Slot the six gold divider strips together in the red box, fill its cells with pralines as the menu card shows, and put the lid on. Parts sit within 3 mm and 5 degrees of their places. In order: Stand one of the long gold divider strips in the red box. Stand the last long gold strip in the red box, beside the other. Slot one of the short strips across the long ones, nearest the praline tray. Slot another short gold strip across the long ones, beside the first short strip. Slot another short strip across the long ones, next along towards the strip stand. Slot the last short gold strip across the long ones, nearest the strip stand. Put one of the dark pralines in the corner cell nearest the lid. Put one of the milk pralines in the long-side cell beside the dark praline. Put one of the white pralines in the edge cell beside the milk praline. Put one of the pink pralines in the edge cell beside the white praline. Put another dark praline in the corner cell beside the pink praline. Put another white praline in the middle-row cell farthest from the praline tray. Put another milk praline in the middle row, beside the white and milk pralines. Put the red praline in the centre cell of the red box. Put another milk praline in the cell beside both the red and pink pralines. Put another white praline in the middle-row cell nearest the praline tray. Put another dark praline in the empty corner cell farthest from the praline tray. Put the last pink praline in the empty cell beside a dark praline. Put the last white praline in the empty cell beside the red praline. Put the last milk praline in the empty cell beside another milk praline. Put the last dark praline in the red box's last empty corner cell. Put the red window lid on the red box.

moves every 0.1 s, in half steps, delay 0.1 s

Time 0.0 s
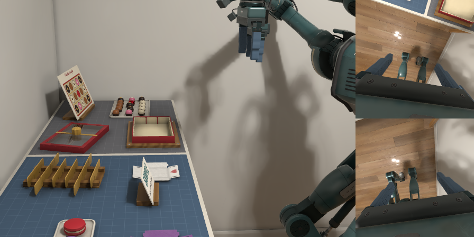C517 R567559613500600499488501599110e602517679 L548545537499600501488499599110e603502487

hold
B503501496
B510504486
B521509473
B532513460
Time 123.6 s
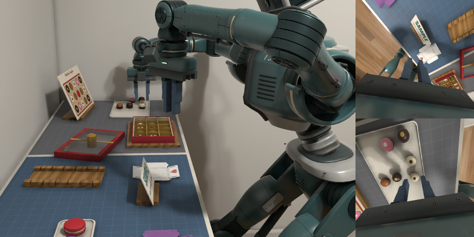C517 R465608654500600500600500509032e538554671 L496570481500600500428500570016e549521428

R500500500
hold
R500506498
R500518498
R502524498
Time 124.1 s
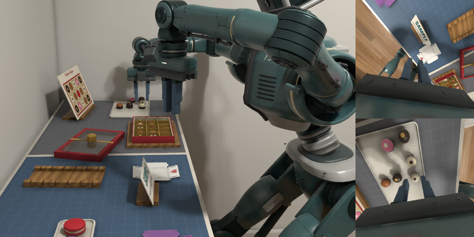C517 R465609654500600500600500508032e538554671 L496570481500600500428500570016e549521428

R502522498
R500514498
hold
hold
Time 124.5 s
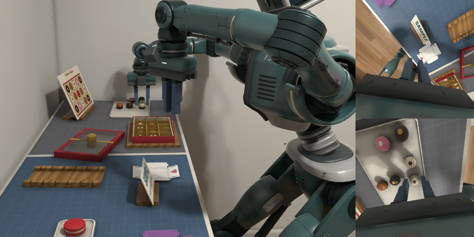C517 R465613653500600500600500508032e538554671 L496570481500600500428500570016e549521428

R500500500500500500497
R500500500500500500496
hold
R500500500500500500497
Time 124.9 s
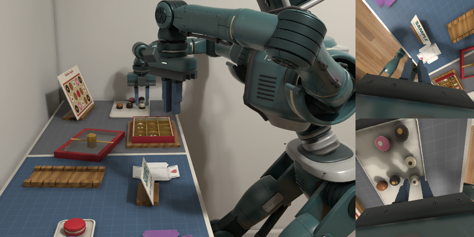C517 R465613653500600500600500508028e538554671 L496570481500600500428500570016e549521428

hold
hold
hold
R500500500500500500497
R500500500500500500496
R500500500500500500509
R500500500500500500509
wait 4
R502478488
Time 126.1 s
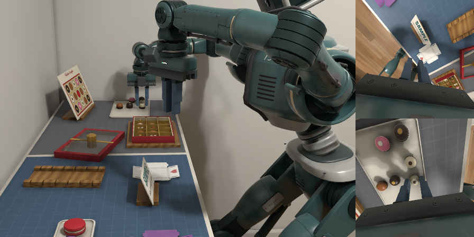C517 R465613653500600500600500508025e538554671 L496570481500600500428500570016e549521428

R506458469
R512454442
R519462417
R522474404500500500500
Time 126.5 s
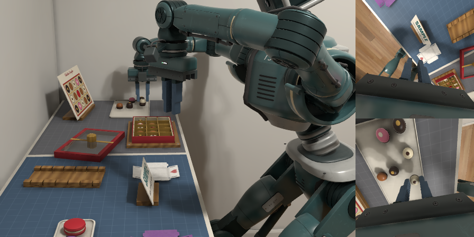C517 R467607646500600500600500508025e538554671 L496570481500600500428500570016e549521428

R523484402
R523494398
R522498396498500500500
R523502398e459476479
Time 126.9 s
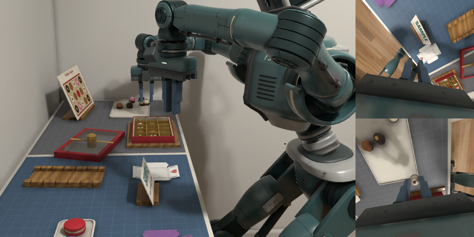C517 R472602625500600501600500508025e533551669 L496570482500600500428500570016e549521428

R521506402
R519512413
R516522425
R510530456
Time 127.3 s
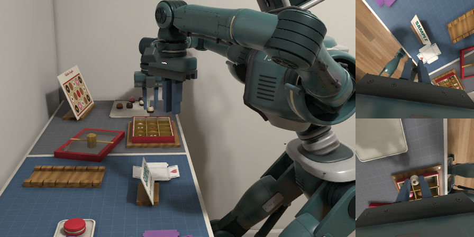C517 R478604604500600501600500508025e523547663 L496570481500600500428500570016e549521428

R504534485
R500524500
hold
R500500502500500502500
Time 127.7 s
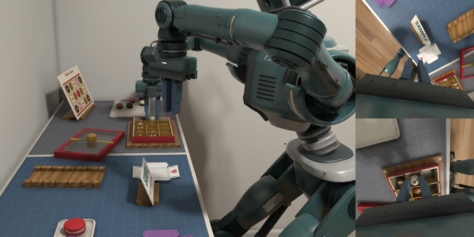C517 R479610598501600500600499508025e519547661 L496570482500600500428500570016e549521428

hold
R500500500
hold
hold
R498500498
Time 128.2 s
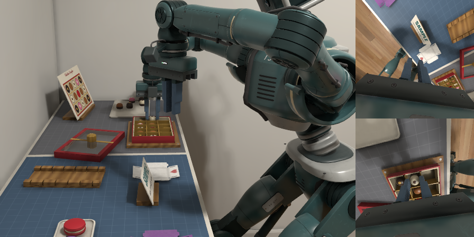C517 R479610598500600500600500508025e520547661 L496570481500600500428500570016e549521428

R498498498
hold
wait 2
R500500500500500500510
R500500500500500500507
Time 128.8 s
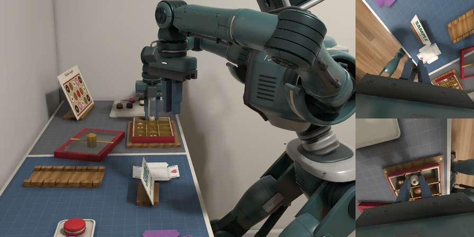C517 R479610598500600500600500508025e519547661 L496570481500600500428500570016e549521428

hold
hold
R497496506500502500500
R491484523500506500500
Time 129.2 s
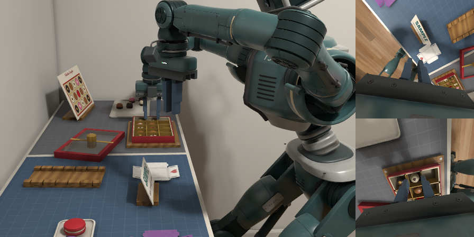C517 R479610598500600500600500508032e519547661 L496570481500600500428500570016e549521428

R480476547500514500500
R469482571500522500500
R463492586500530500500
R460496592500534500500
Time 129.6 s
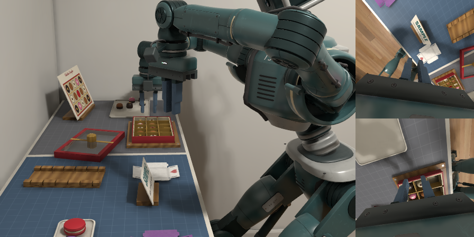C517 R475606607500600500600500498032e524548664 L496570481500600500428500570016e549521428

R460500594500534500500
R460502592502534500500
R460500594502536500500e506496501
R460500592502536500500
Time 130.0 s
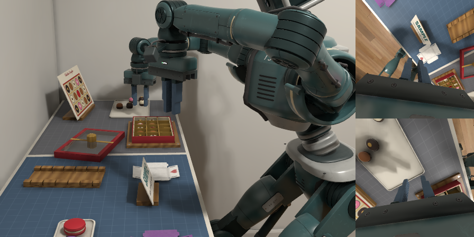C517 R465606627500600500596500472032e529551667 L496570481500600500428500570016e549521428

R462502590500532500500
R464506579500528500500
R471508566502522502500
R476510550502516502500
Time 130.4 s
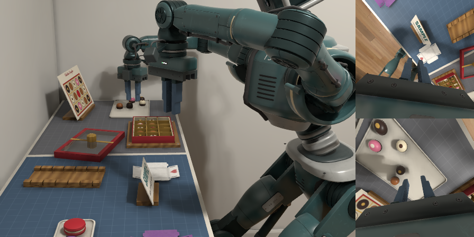C517 R456606647501600499586499449032e529550667 L496570482500600500428500570016e549521428

R484510532500510500500
R492506515500504500500
hold
hold
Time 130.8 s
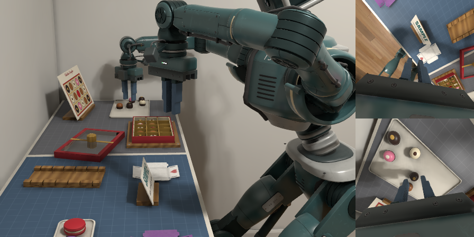C517 R452608655500600499582499442032e527550666 L496570481500600500428500570016e549521428

R500512500
R500524500
R500526500
R500520500
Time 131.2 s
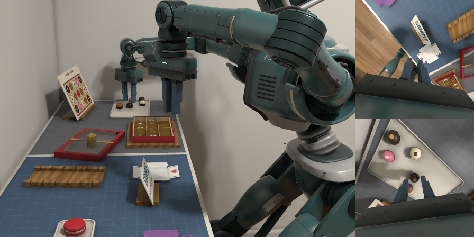C517 R452611655500600500582500442032e527550666 L496570481500600500428500570016e549521428

R500510500
R500504500
hold
R500500500500500500497
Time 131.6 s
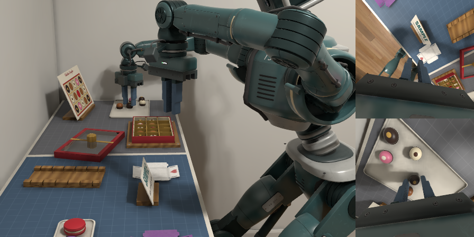C517 R452613655500600500582500442032e526551665 L496570481500600500428500570016e549521428

R500500500500500500496
hold
R500500500500500500497
hold
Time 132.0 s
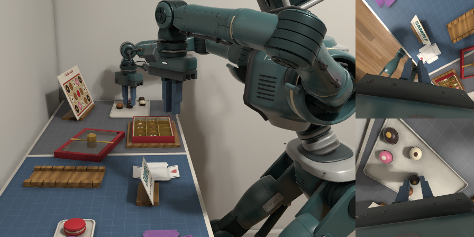C517 R452614655500600500582500442025e526551665 L496570481500600500428500570016e549521428

R500500500500500500497
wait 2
R504478487500498500500
R512458470500494500500
R521454445500490500500
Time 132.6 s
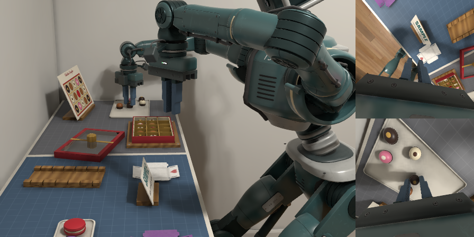C517 R453612654500600500582500443024e527551666 L496570482500600500428500570016e549521428

R530462421500486500500
R534474409500482500500
R538484406500480500500
R537492402500480500500e493488495
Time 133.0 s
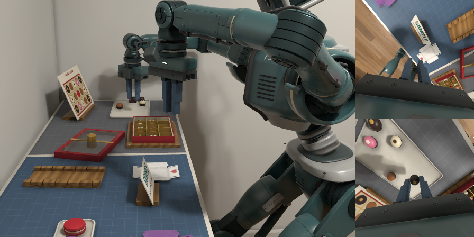C517 R459603638500600500588500452024e529550667 L496570481500600500428500570016e549521428

R537498402500480500500
R537500400500478500500
R537500402498478498500
R537500402498478498500
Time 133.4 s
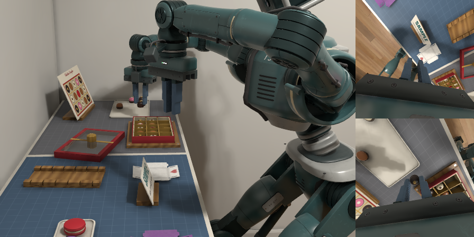C517 R468602617499600501594501467024e526548665 L496570481500600500428500570016e549521428

R537500402498478500500e460476471
R537500400500478500500
R537500400500478500500
R537500400498478500500
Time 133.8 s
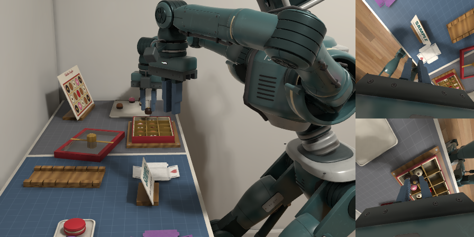C517 R477602595500600501599501483024e517543659 L496570482500600500428500570016e549521428

R537500402498478498500
R537500402498480500500
R538504404498482500500e446476428
R535508411498484500500
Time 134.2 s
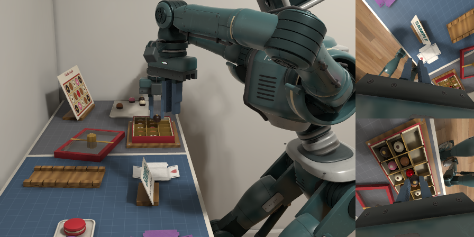C517 R486603574500600501600500499024e505539646 L496570481500600500428500570016e549521428

R529514428500488500500
R517526457500492500500
R504534485
R500524498
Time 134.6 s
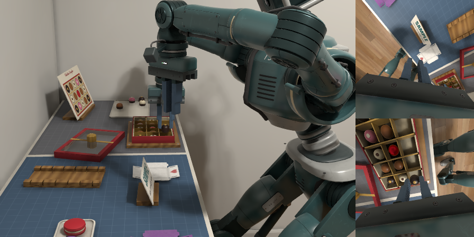C517 R492606559500600501600500508024e496537632 L496570481500600500428500570016e549521428

hold
hold
hold
hold
hold
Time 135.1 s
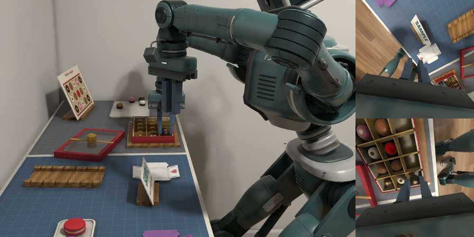C517 R493609559500600500600500509024e495538632 L496570481500600500428500570016e549521428

R500502502
R503504504
R503504504
hold
hold
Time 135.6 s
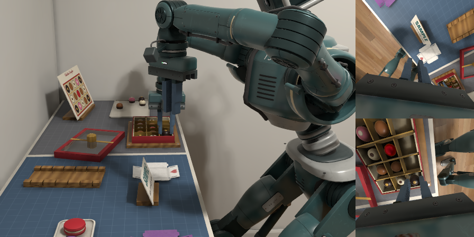C517 R493610559500600500600500509024e496539632 L496570481500600500428500570016e549521428

R500500500500500498508
hold
hold
hold
R501498504
